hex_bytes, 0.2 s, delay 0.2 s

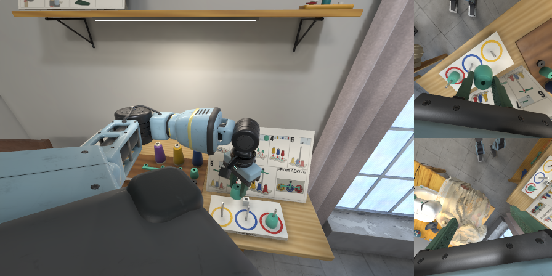R 381 139 2, 0 100 0, -61 0 80, 110. L 101 458 377, 0 100 0, -57 0 82, 37. Base. Head 53 34. Camera 637, 0 56 83, 100 0 0

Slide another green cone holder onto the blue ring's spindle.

8008008008008008000007D47BC8FA80A7F87F1FD6800800800800800
